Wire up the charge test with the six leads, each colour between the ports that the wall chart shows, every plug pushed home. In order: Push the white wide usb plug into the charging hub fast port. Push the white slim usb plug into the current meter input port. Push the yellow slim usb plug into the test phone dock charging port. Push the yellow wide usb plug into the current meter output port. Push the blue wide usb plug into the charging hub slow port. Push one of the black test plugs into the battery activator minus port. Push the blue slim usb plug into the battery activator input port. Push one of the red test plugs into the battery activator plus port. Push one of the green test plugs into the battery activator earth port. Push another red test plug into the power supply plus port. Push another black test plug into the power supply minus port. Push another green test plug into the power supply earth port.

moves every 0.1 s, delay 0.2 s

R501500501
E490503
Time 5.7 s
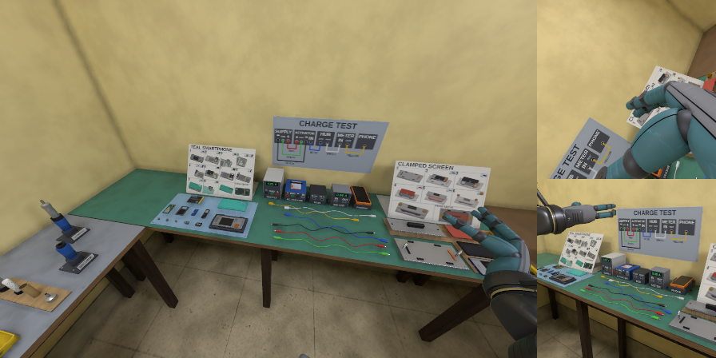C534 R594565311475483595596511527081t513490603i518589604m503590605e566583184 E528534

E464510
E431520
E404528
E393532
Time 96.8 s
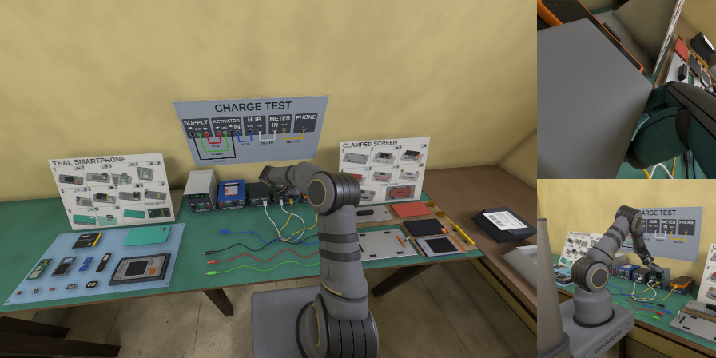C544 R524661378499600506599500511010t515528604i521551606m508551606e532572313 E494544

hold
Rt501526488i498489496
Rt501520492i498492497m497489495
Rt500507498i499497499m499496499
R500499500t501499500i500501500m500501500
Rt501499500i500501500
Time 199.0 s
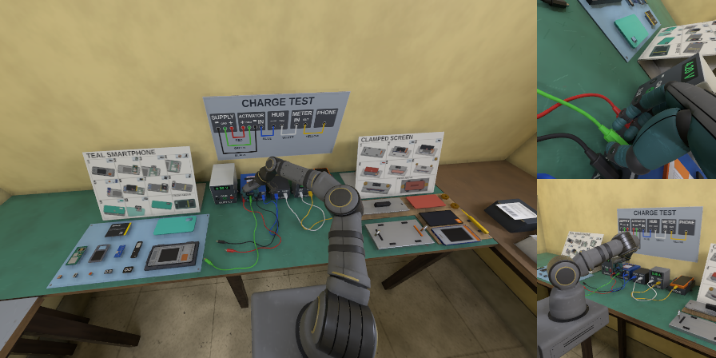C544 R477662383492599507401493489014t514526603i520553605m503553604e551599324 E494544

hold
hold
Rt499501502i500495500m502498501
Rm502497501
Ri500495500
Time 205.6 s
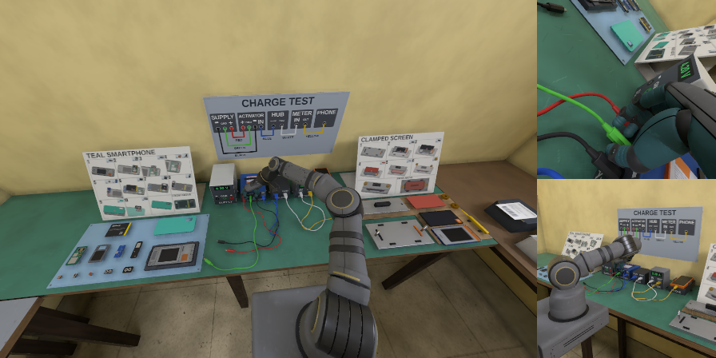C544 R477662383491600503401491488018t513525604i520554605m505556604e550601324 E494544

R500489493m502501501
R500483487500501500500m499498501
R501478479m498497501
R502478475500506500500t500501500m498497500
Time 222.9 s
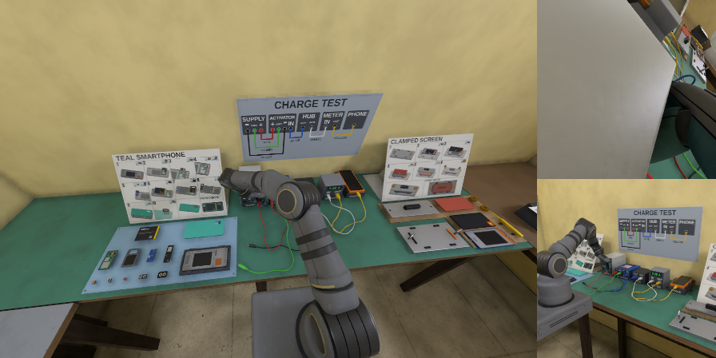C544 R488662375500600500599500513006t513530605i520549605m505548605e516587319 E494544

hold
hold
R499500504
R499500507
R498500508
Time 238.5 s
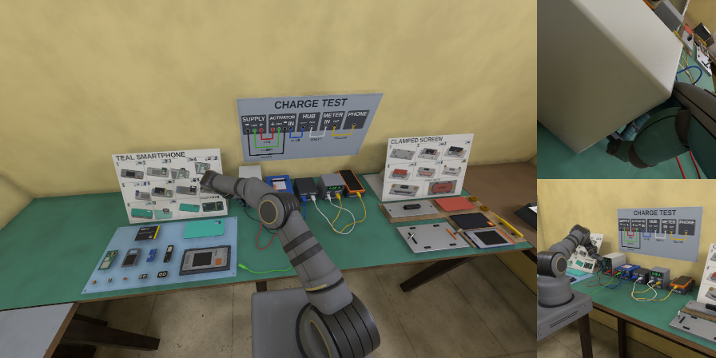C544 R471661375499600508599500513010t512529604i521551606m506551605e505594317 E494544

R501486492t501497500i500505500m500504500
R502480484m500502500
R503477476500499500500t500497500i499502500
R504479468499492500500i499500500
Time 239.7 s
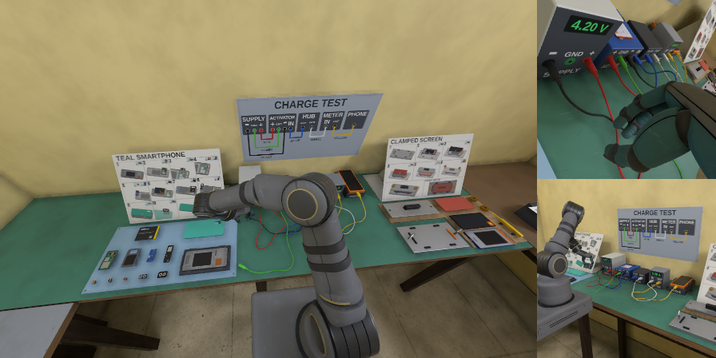C544 R474650342498600506584499554017t513525604i520555605m505554605e519564302 E494544

R504499457497479499500e511481473
R504500457497479499500
R505501457498479499500
R505505458498480498500
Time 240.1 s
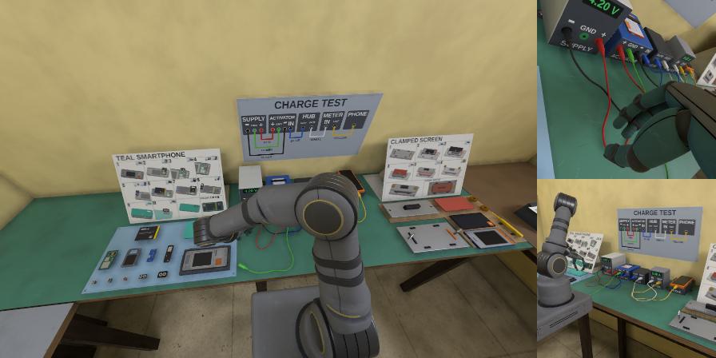C544 R475650326499600502566499575017t513525604i520555605m505554605e523557291 E494544

R504509462498481499500
R502514473498486499500
R501517485498491500500
R500513495499496500500
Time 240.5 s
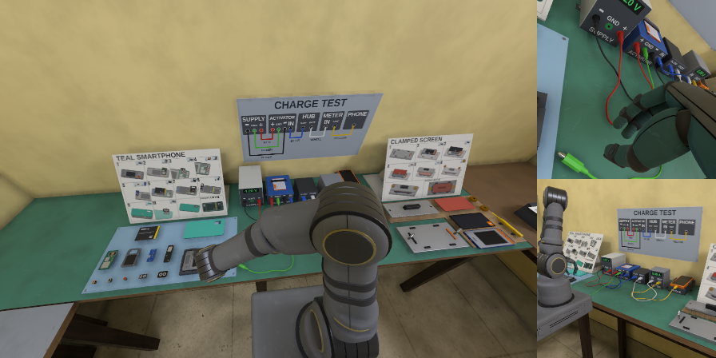C544 R477653312500600501546499589017t513525604i520555605m505554605e524553281 E494544

hold
hold
R501500500
hold
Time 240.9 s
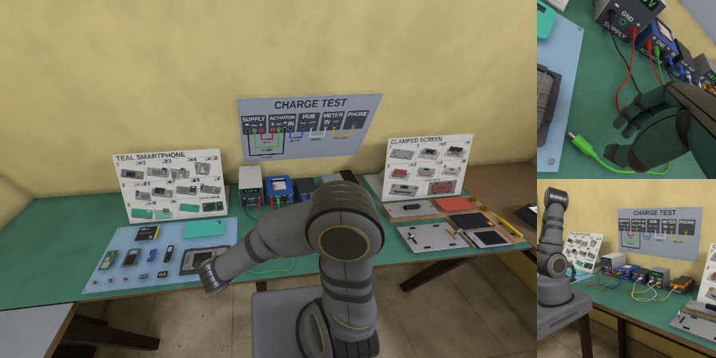C544 R477657310500600500543500590017t513525604i520555605m505554605e523553283 E494544

R500501501
R499508502
R497516502
R497523503
R497525502500501500500e485518528
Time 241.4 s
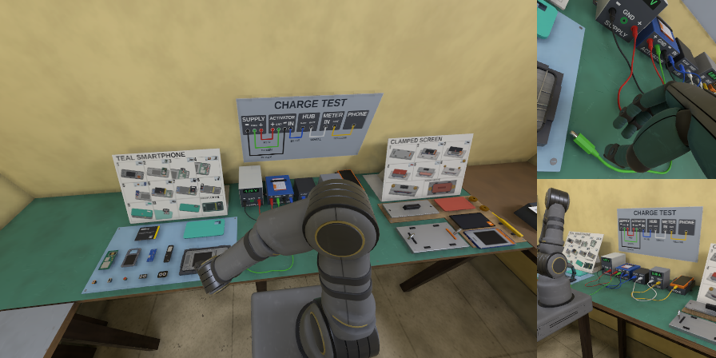C544 R476659310500600500543500590017t513525604i520555605m505554605e521555287 E494544

R498523502
R499519501
R500514501
R501510501
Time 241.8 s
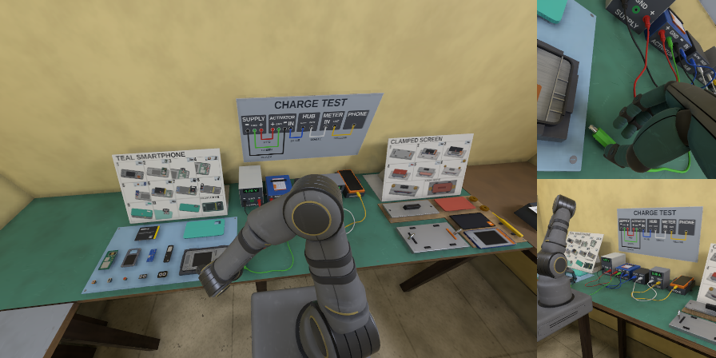C544 R475668310501600500544500590017t513525604i520555605m505554605e516561296 E494544

hold
hold
R501500500
hold
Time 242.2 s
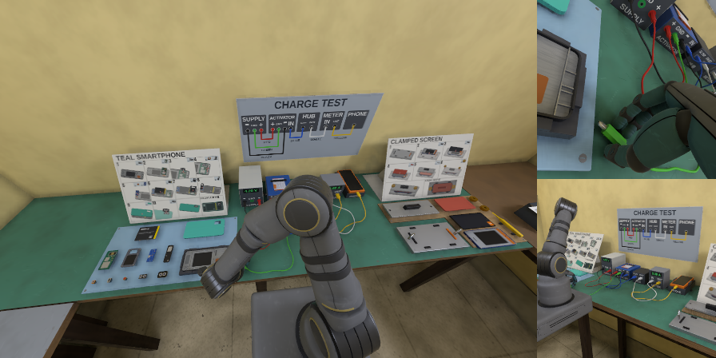C544 R475671311500600500544500590017t513525604i520555605m505554605e514563298 E494544

hold
Rt500504500i500496500m500495500
hold
Ri500496500m500495500
Rt500504500i500496500m500495500
Rt499500500i500496500m500499500
Ri500495500
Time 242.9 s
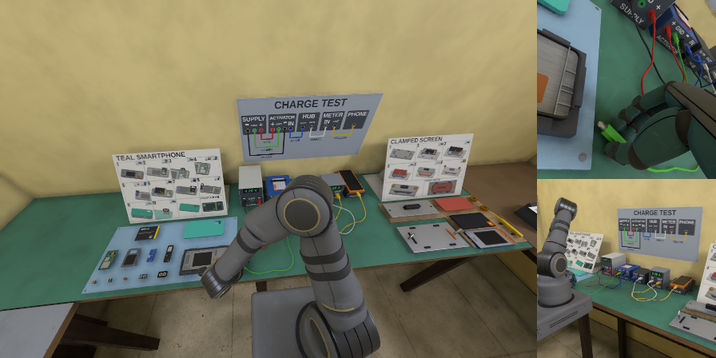C544 R475671311500600500544500590011t513527605i520551605m505550606e514563298 E494544

Rt500506498i499498499m500497498
Rt501517494i498495497m500492496
Rt503526490i497491496m499487494
Rt503527488i498489495m499487493
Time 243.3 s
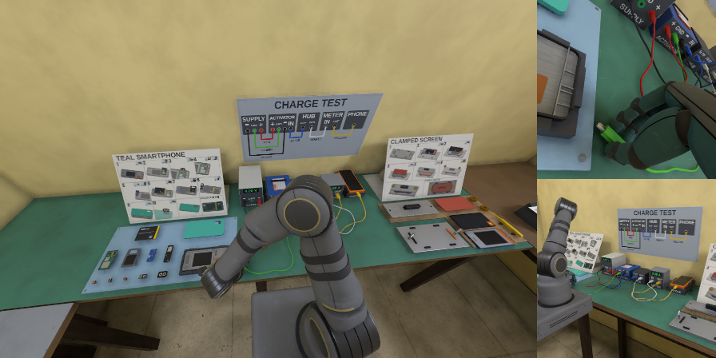C544 R475671311500600500544500590009t513527605i520548605m505548605e514563298 E494544

Ri498488495
Rm499487493
hold
hold
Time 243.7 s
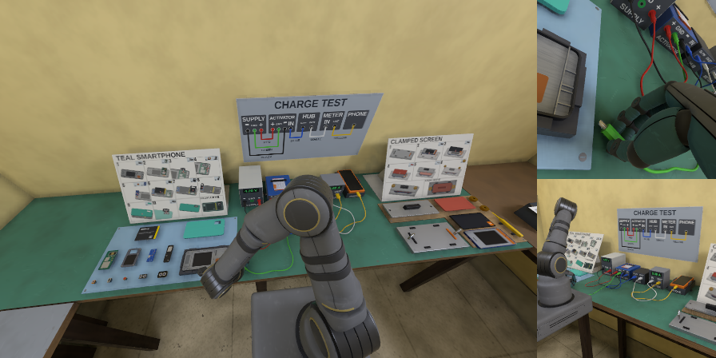C544 R475671311500600500544500590006t513530604i520549605m506548605e514563298 E494544

Rt504524489
hold
Rt503524489m502488494
Rt502524489
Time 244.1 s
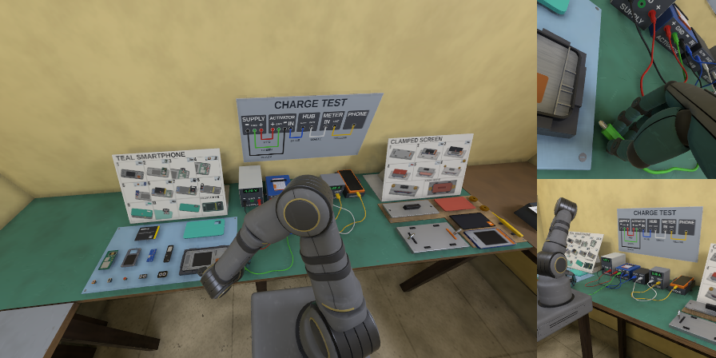C544 R475671311500600500544500590005t514530604i519549605m502547605e514563298 E494544

Rt501524489m502490495
Rt500524489
hold
hold
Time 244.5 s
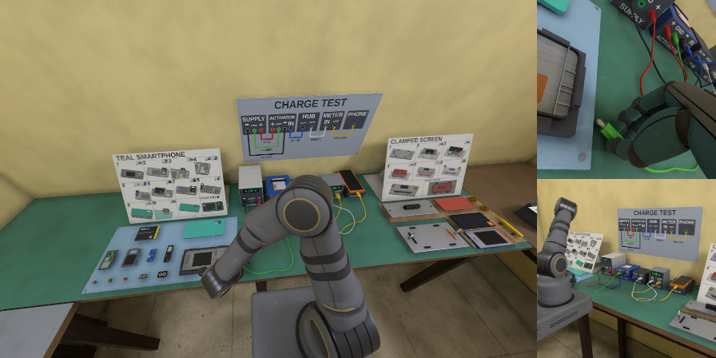C544 R475671311500600500544500590005t515530604i520549605m504547605e514563298 E494544

hold
Rt501512496i499494498m500494498
Rt501500500i500499500m500499500
Rt500499500i500501500m500501500
Rt499499500i500502500m500502500
Rt499499500i500502500m500502500
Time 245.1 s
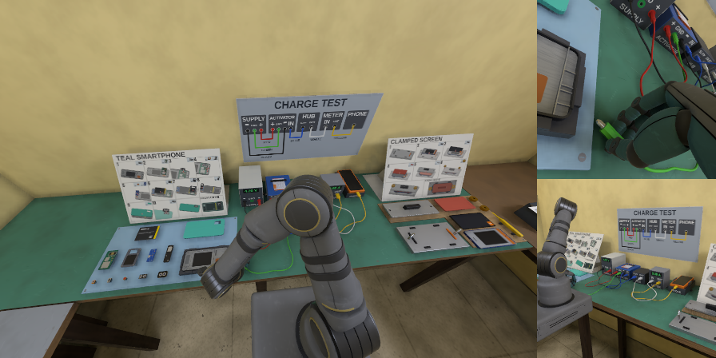C544 R475670311500600500544500590008t515529605i520549605m504548606e514563298 E494544

Rt500498500i500503500m500503500
Rt500497500i500503500m500503500
Rt500497500i500501500
Rt500497500
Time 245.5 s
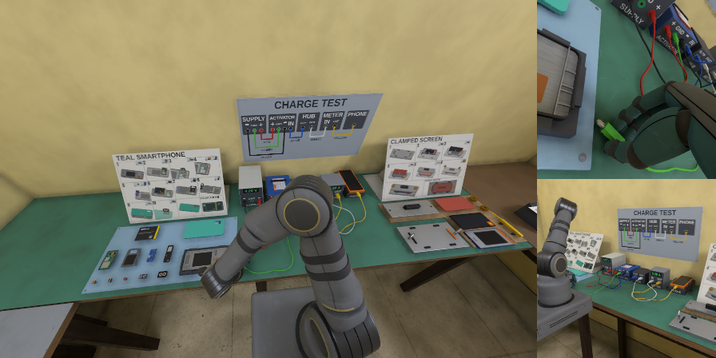C544 R475671311500600500544500590012t515527604i520552605m504551605e514563298 E494544

Rm500501500
Rt500498500
R501499500
R500499501
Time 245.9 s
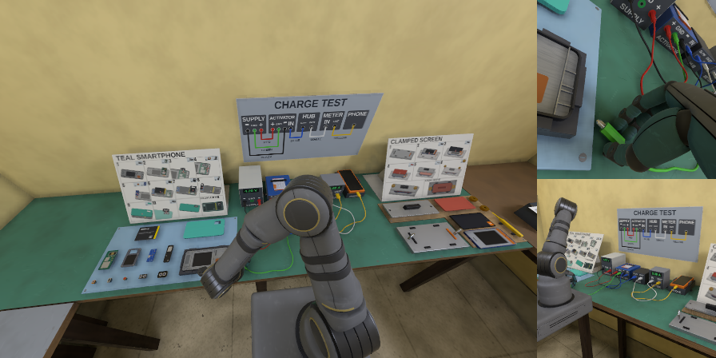C544 R475671311500600500544500590015t515525604i520553605m504552605e514563298 E494544

R498499502m500501500
Rt499500500i500501500
R499500501t499501500m501501500
hold
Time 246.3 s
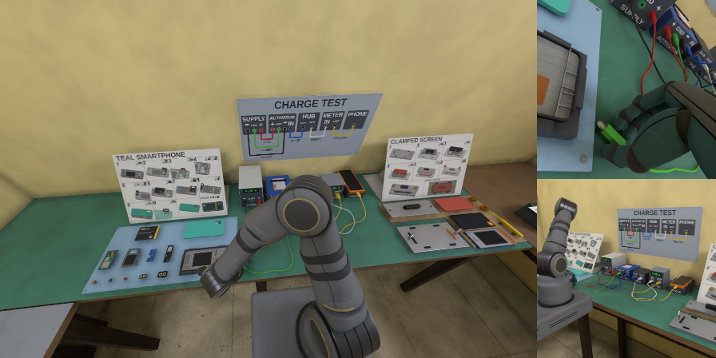C544 R474670311500600500544500590017t514524604i520553605m504553605e514563298 E494544

Rt499501500
Rt499500500
hold
hold
R501501501
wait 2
Rt500502500i500498500m500497500
Rt500504500i500496500m500495500
hold
Rt500505500i500495500m500495500
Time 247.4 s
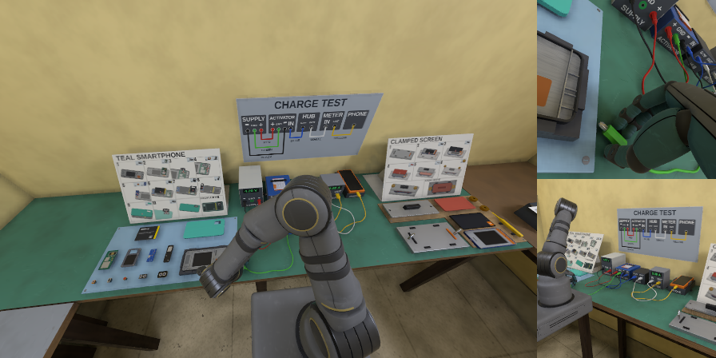C544 R474671311500600500544500590016t513525604i520553605m505552605e514563298 E494544

Rt500505500i500495500m500495500
R501501501t500504500i500495500m500497500
Rt500503499i500499500m500499499
Rt501513496i499496498m500495497
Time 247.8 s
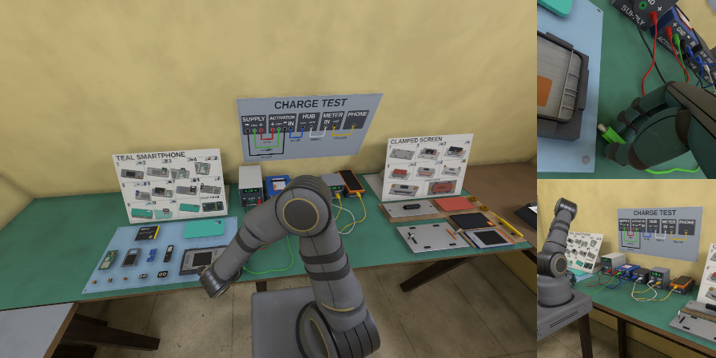C544 R474670311500600500544500590009t513526605i520548606m505548606e514563298 E494544

Rt502523491i498491496m499490495
Rt503529487i497488494m499487493
hold
Ri497488494
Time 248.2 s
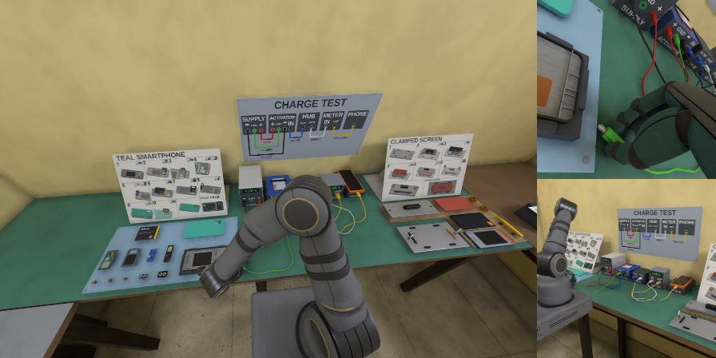C544 R474671311500600500544500590007t513528604i520547605m505547605e514563298 E494544

hold
Rt503526488
hold
hold
